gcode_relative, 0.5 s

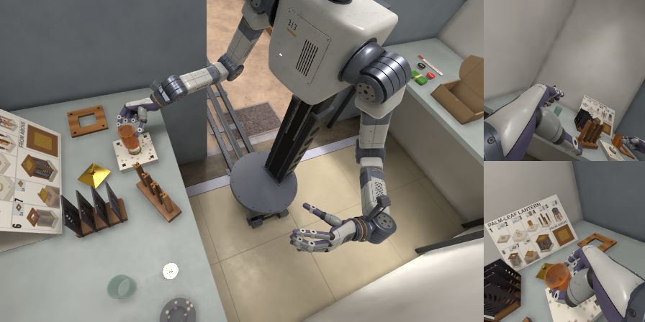R 617 -245 139, 69 45 -58, 55 -84 0, 33, tips 15 14 124, 15 78 125, 6 45 63, -10 42 56, -22 42 51. L 384 360 256, 43 -88 -19, -85 -34 -40, 96, tips 15 12 123, 21 -106 124, 4 -106 125, -13 -107 122, -28 -104 102. Base. Camera 689 373 855, -40 -35 -85, -79 60 12

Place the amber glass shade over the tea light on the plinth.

T1 G91 G1 X0.1 Y0.2 Z-15.9 A0.0 B0.0 C0.0 S17.4
